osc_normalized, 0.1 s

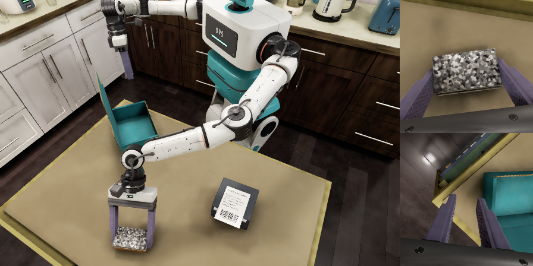R 466 -189 1022, 2 20 -98, 31 93 20, 34. L 717 399 877, 38 47 -80, 78 -62 0, 95. Base. Camera 675 717 1632, -35 -57 -75, -85 52 0

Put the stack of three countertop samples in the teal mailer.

[0.000, 0.000, 0.000, 0.000, 0.000, 0.000, 0.47, -0.010, -0.016, 0.081, 0.000, 0.000, 0.000, -0.32, 0.000, 0.000, 0.000]
